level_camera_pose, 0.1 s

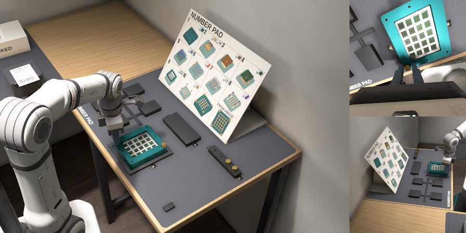R -190 938 889, 0 100 1, 29 1 -96, 21. Camera 985, 0 69 73, 100 0 0
R453735472500600501529501404021

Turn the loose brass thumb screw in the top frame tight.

R453735472500600501572500430021
